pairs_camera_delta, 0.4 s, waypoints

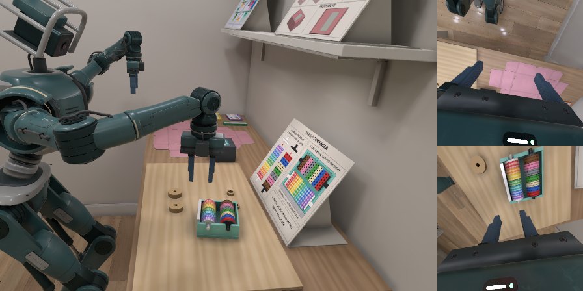R -48 84 856, -7 94 35, 100 7 3, 40. L -371 -252 1399, -7 93 36, -16 -36 92, 110. Base. Camera 581, 7 -93 -36

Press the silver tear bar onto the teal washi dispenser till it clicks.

done
